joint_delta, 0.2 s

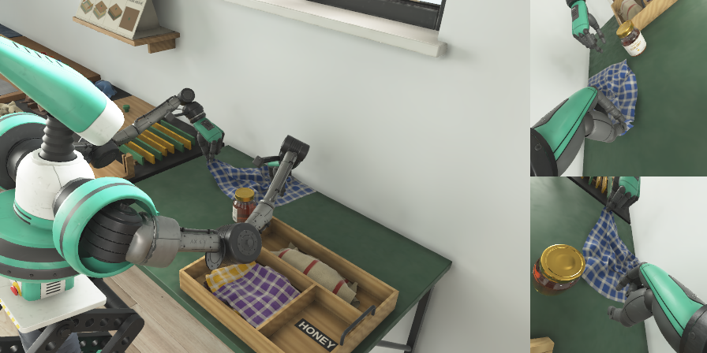R joints 72 17 -30 66 60 -83 -44, 674 -109 89, 10 -4 -99, 40 91 0, 20, tips 15 23 124, 15 71 126, 6 44 75, -10 40 66, -21 39 60. L joints 71 22 -23 59 67 -94 -65, 653 191 75, 5 1 -100, -19 98 0, 0, tips 14 -37 124, 17 -52 126, 7 -45 63, -10 -43 56, -22 -42 51. Torso joints 167. Base. Camera -263 -935 888, 62 59 -52, 70 -71 5

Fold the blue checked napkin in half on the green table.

R500500500500500500500501t500499500i500500500m500500500r500500500l500500499 L499503502500502498498500t502481493i504519491m500500501r500500500l501501500 B500500500
